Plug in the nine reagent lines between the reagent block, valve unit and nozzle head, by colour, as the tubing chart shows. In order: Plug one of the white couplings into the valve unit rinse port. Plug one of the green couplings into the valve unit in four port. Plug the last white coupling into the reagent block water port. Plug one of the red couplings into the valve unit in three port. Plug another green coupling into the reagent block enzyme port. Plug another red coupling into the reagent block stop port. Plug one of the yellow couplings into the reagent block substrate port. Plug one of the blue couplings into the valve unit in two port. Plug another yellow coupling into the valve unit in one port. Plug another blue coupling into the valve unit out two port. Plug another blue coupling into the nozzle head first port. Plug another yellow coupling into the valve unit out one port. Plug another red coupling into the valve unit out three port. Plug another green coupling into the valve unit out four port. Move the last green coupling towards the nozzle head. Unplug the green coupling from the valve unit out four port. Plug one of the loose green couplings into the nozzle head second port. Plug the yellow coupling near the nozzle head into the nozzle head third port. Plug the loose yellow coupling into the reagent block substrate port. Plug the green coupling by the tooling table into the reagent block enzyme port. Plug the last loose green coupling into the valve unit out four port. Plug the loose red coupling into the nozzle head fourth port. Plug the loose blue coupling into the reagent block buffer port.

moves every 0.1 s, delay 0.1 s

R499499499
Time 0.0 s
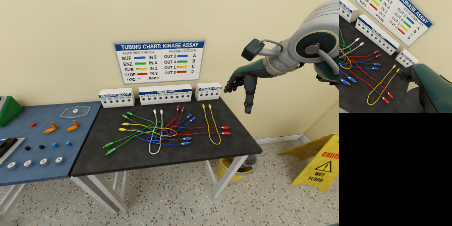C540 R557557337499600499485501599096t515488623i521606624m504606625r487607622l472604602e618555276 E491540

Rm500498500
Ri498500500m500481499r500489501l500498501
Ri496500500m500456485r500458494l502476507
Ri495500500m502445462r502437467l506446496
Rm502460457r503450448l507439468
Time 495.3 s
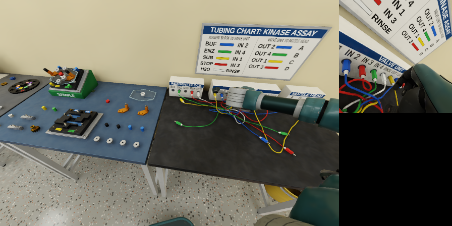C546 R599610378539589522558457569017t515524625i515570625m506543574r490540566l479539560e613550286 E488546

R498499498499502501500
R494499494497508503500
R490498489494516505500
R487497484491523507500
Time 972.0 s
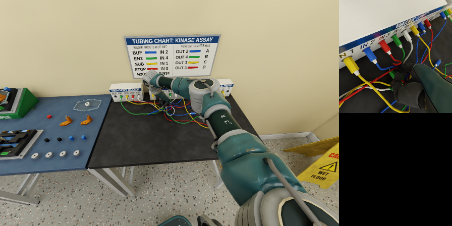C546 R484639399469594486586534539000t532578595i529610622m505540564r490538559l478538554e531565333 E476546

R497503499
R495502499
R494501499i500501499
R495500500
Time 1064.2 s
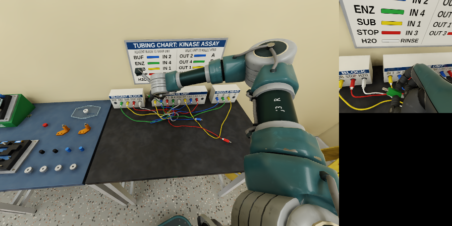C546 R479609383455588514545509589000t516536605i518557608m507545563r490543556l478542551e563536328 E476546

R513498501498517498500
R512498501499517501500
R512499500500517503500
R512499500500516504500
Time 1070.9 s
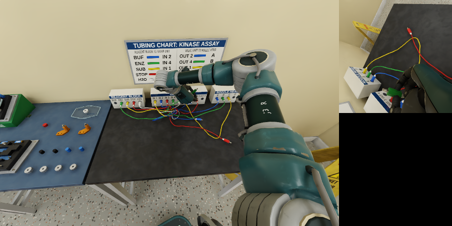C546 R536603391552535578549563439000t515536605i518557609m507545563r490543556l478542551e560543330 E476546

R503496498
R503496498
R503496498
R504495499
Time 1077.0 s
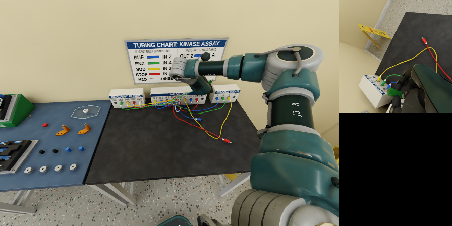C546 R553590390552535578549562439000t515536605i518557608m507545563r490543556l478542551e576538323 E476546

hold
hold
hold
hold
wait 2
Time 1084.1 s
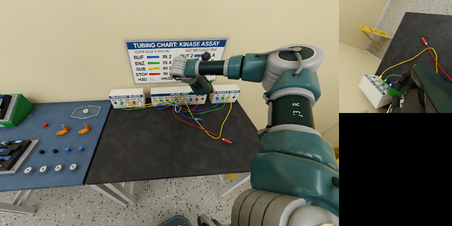C546 R553590390552535578549562439000t516536605i518557608m507545563r490543556l478542551e576538323 E476546

hold
hold
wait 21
R501498498
R500499498
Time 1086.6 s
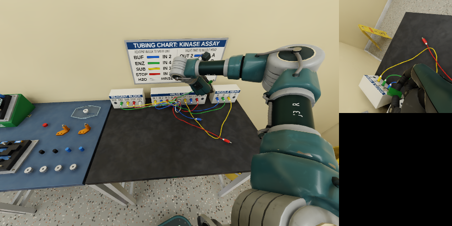C546 R553590390552535578549562439000t517536605i518557608m507545563r490543556l478542551e576538323 E476546

R500500499
R500500499
hold
hold
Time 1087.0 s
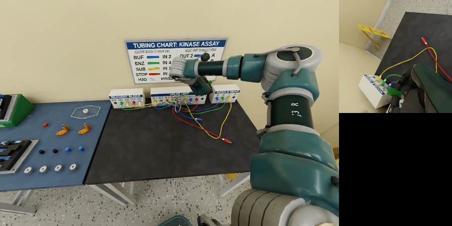C546 R552590390552535578549562439000t517536605i518557608m507545563r490543556l478542551e575538324 E476546

R499495498502497500500
R497491497504495499500t503519490
R497490496506494498500
R497491496506495498500
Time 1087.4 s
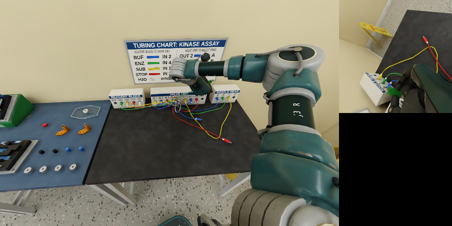C546 R551588390548531582553564444000t517536605i518557608m507545563r490543556l478542551e576538323 E476546

R499493498
R501496499501499499500
hold
hold
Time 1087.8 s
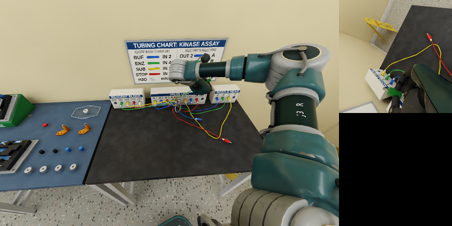C546 R550587389546527585556565449000t516536605i518557608m507545563r490543556l478542551e577537322 E476546

hold
R499495498502499498500
R497492498503498497500
R495491498503497496500
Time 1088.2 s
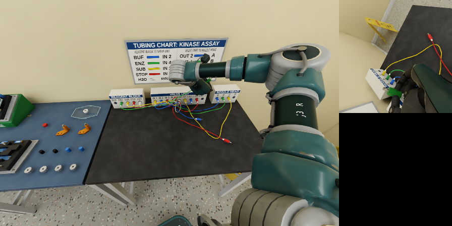C546 R549586389545525586558565450000t516536605i518557608m507545563r490543556l478542551e576537322 E476546

R496491498503497496500
R498493499
hold
hold
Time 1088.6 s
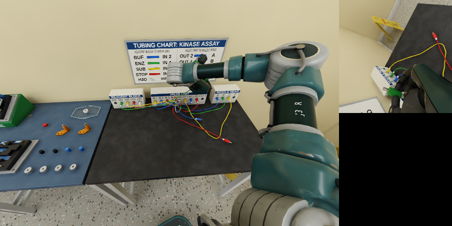C546 R548584390544521588562564454000t516536605i518557608m507545563r490543556l478542551e576536323 E476546

hold
R498495498502499498500
R496493498503497496500
R494492498503497495500
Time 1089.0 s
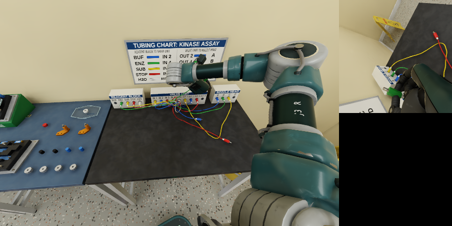C546 R546583390542518589564563457000t516536605i518557608m507545563r490543556l478542551e575536323 E476546

R495492498503497496500
R497494498
R499496498501499499500
hold
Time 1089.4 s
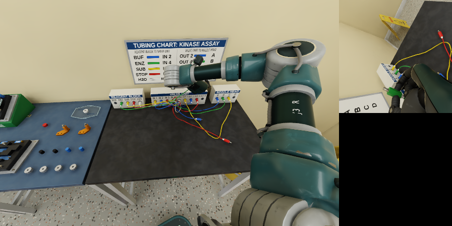C546 R545581390541514590568562460000t516536605i518557608m507545563r490543556l478542551e574535323 E476546

hold
hold
R498495499501499498500
R496493499503498497500
R494491498503497496500
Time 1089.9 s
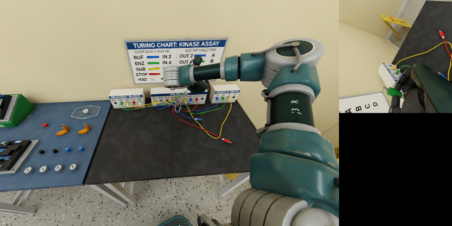C546 R544580390539511591570561462000t516536605i518557608m507545563r490543556l478542551e573535324 E476546

R495492498503497496500
R497494498502498497500
hold
hold
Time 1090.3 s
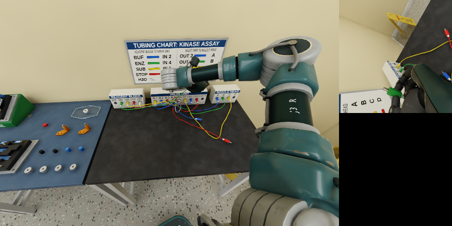C546 R542578390537507593573559466000t516536605i518557608m507545563r490543556l478542551e572534324 E476546

hold
R498495498501499498500
R495493498502497497500
R493491498503496496500
R494492498503497496500
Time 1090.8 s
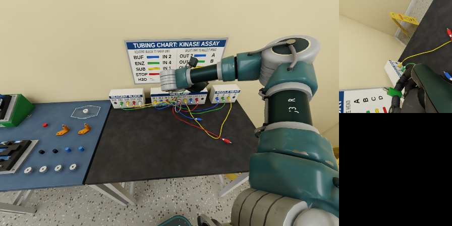C546 R540577390534504594577557470000t516536605i518557608m507545563r490543556l478542551e571534324 E476546

R497494498
R499497499501499499500
hold
hold
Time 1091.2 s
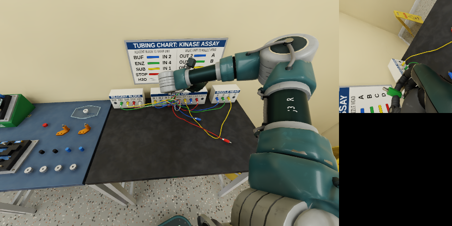C546 R539576390533501594578556472000t516536605i518557608m507545563r490543556l478542551e570533325 E476546

hold
R497495498501499498500
R495492498502497496500
R494491498502496496500
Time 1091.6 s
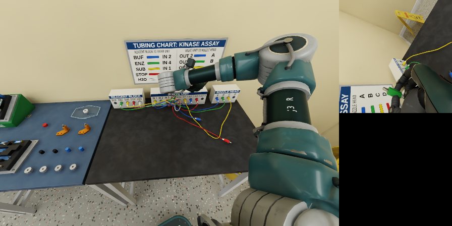C546 R538575390531499595580554474000t516536605i518557608m507545563r490543556l478542551e569533325 E476546

R494492498502497496500
R496494498
R499496498501499499500
hold
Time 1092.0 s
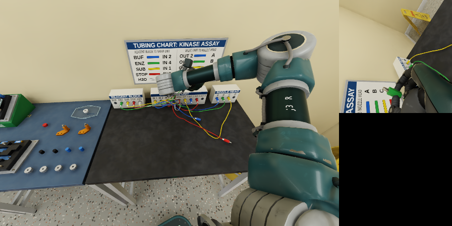C546 R536573390528496596583551478000t516536605i518557608m507545563r490543556l478542551e569532325 E476546

hold
hold
hold
R497495499501499498500
R494493499502497497500
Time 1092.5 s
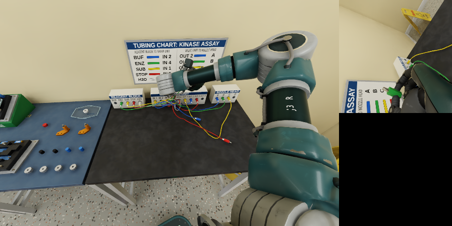C546 R536572390527495596583551479000t516536605i518557608m507545563r490543556l478542551e568532325 E476546

R493492498503496496500
R494493498502497496500
R496494498501498497500
hold
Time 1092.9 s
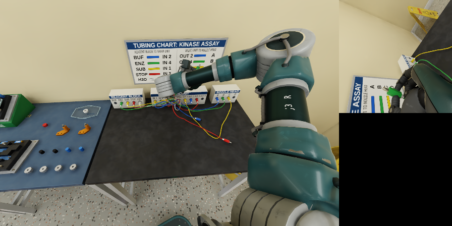C546 R533570390523492597587547484000t516536605i518557608m507545563r490543556l478542551e567531325 E476546

hold
hold
R497495498502499499500
R494493498502497497500e495495500
R493492498502496496500
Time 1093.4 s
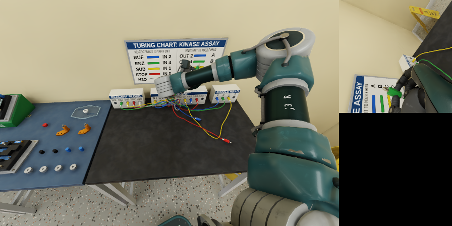C546 R533570390521490597588546485000t516536605i518557608m507545563r490543556l478542551e566530325 E476546

R493492498502496496500
R496494498
R498496499501499499500
hold
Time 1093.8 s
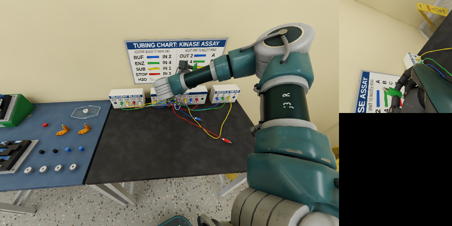C546 R530568390517488598590542490000t516536605i518557608m507545563r490543556l478542551e565529325 E476546

hold
hold
R497495498501499498500
R494493498502497496500
R492492498502496496500
